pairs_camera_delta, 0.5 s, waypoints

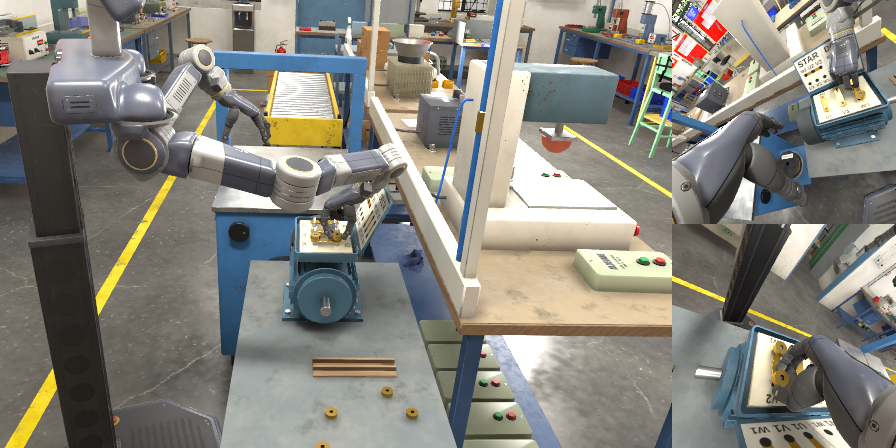R 4 26 1459, -5 91 42, -95 -18 26, 19, tips 15 29 124, 24 63 125, 6 63 124, -10 40 63, -21 39 56. L -241 -219 1509, -5 90 42, -93 11 -36, 96, tips 15 12 123, 21 -106 124, 4 -106 125, -13 -107 122, -28 -104 102. Base. Camera 1631, 5 -91 -42

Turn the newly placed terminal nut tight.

R: position x=-1 y=+0 z=-1 rotation rx=-3.0 ry=+44.5 rz=+20.4 grip=-15 thumb thumb_x=+3 thumb_y=+21 thumb_z=-7 index index_x=-1 index_y=-10 index_z=-3 middle middle_x=+0 middle_y=-7 middle_z=-3 ring ring_x=+0 ring_y=+1 ring_z=-5 little little_x=+0 little_y=+1 little_z=-3 | L: position x=-1 y=+0 z=+0 rotation rx=-0.1 ry=+0.0 rz=-0.1 | base forward=+0 left=+0 turn_left=+0.0
